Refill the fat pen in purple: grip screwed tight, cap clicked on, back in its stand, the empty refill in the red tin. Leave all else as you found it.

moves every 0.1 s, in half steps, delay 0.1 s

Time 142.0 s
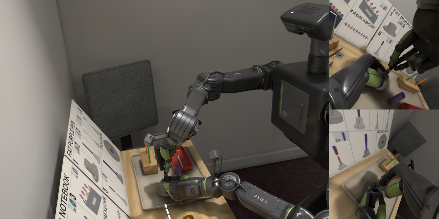C524 R492655479500600500462500593003t515534624i524551625m506553625r491540559l479540553e537606523 L493669481448528581584500554000t515461623i516440624m507455563r490457556l478458551e593658403

R502496501500520500500
Rr499501499l500501499
hold
hold
R502496501498484500500t500508498i499497499m500494498
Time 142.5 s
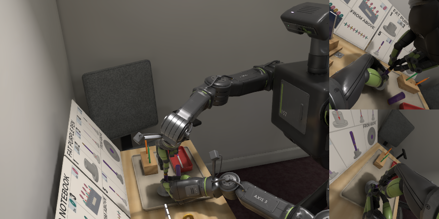C524 R492655479500600500475499597003t515534624i524551625m506553625r490542557l478541551e540606519 L493669481448528581584500554000t515461623i516440624m507455563r490457556l478458551e593658403

R503498503498466500500t500502500i500499500m500499500
R501498504500442498500t500498500i500501500m500501500
R501498504500424498500t500496500i500503500m500504500
R503498503500412500500t500493499i500509499m500509499r500499501l500499501
R502498501500402500500t500493500i500513500m500512499r500500503l501498503
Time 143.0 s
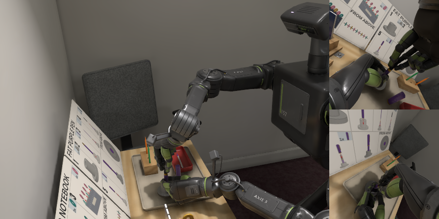C524 R492655480500600500432500574008t515531624i524554625m506556626r490542557l478541551e531600537 L493669481448528581584500554000t515461623i516440624m507455563r490457556l478458551e593658403

R502498501500394500500t500498500i500510500m500509499r500499504l500498505e474494599
R503498503500390500500t500502501i500505501m500503500r500499507l500500504
R503498503500390500500t500504500i500500501m500498500r500499507l500500505
R502496501498390500500t500507499i499497500m500495500r500500504l501500503
R502498501498394499500t500506500i500495500r500500502l501500503
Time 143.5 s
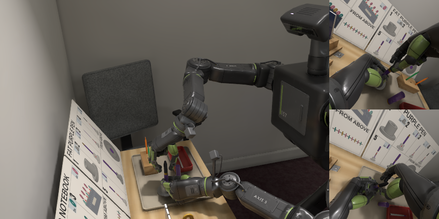C524 R492655480500600501402500482020t515530624i524564626m506564625r490540565l478539558e526600563 L493669481448528581584500554000t515461623i516440624m507455563r490457556l478458551e593658403

R500498502500400498500t500503500i500494499m500496500
R499496502498410500500t500502501i500495500m500496500l500500501e500514543
R498498500498432500500t500503500i500495500m500496500
R498498500498458500500t500499500i500496500m500495500
R500500502498492500500i500495500m500495500
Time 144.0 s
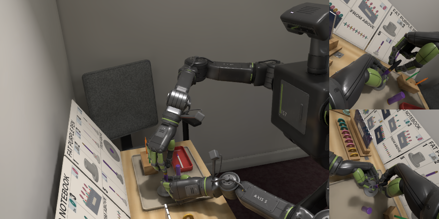C524 R492655480500600500444500417008t515534625i524557625m506558625r490540566l478539560e526604574 L493669481448528581584500554000t515461623i516440624m507455563r490457556l478458551e593658403

R502498501500526500500i500495500m500495500
R504498501501558498500i500495500m500495500e499498480
R504500499500580498500t500506499i500499499m500499499e496516466 Le495498497
R502500500500594500500t501513497i499499499m499498498r500501498l501500498
R500498500500606500500t502517495i498497498m499496497r500500497
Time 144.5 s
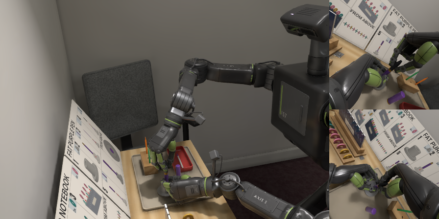C524 R492655480501600500414500449005t515533624i524552625m507554625r490540566l478539560e526604567 L493669481448528581584500554000t515461623i516440624m507455563r490457556l478458551e593657402

R500498500502612500500i498496498m499494497l501500497
R502496500502612500500i499493497m500492496r500500497l501500497
R502496501502612501500t501512496i499493497r500500497
R502496501502612501500r500500497l500500498
R502496501500606500500i498494498r500500497l500500498
